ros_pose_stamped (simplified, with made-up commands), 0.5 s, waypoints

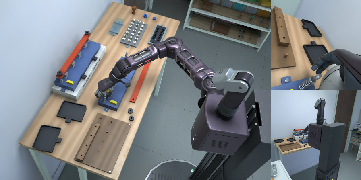R 547 -212 70, 2 7 -100, 87 50 5, 40, tips 12 13 105, 20 66 105, 6 65 105, -9 34 51, -18 33 46. Base. Camera 381 614 1284, 1 -59 -80, -99 -13 8
pose: {position: {x: 0.5468, y: -0.2122, z: 0.0697}, orientation: {x: -0.501, y: -0.865, z: -0.034, w: 0.010}}
gripper: {position: 0.0397}
thumb: {thumb_x: 0.0123, thumb_y: 0.0133, thumb_z: 0.1045}
index: {index_x: 0.0201, index_y: 0.0658, index_z: 0.1050}
middle: {middle_x: 0.0059, middle_y: 0.0655, middle_z: 0.1052}
ring: {ring_x: -0.0088, ring_y: 0.0344, ring_z: 0.0508}
little: {little_x: -0.0179, little_y: 0.0329, little_z: 0.0458}
base: {forward: 0.0000, left: 0.0000, turn_left: 0.000}

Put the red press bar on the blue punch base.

pose: {position: {x: 0.5452, y: -0.2140, z: 0.0901}, orientation: {x: -0.503, y: -0.864, z: -0.034, w: 0.010}}
gripper: {position: 0.0403}
thumb: {thumb_x: 0.0125, thumb_y: 0.0128, thumb_z: 0.1048}
index: {index_x: 0.0200, index_y: 0.0653, index_z: 0.1052}
middle: {middle_x: 0.0049, middle_y: 0.0656, middle_z: 0.1051}
ring: {ring_x: -0.0087, ring_y: 0.0342, ring_z: 0.0548}
little: {little_x: -0.0183, little_y: 0.0330, little_z: 0.0479}
